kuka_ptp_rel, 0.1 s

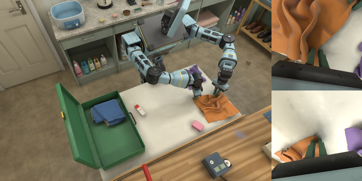R joints 126 3 -101 75 -92 71 4, 572 60 15, 17 11 -98, -92 36 -12, 13. L joints 122 41 -95 87 -90 72 -37, 612 221 15, 14 -16 -98, -98 -15 -12, 14. Torso joints 321. Base. Camera 1114 -671 1240, -54 23 -81, 42 91 -3

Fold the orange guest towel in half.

R: PTP_REL {A1 0.08, A2 -0.10, A3 -0.06, A4 -0.14, A5 -0.20, A6 -0.03, A7 -0.01}
R: GRIP(6.7)
L: PTP_REL {A1 -0.03, A2 0.18, A3 -0.01, A4 0.25, A5 -0.49, A6 -0.46, A7 0.15}
L: GRIP(7.2)
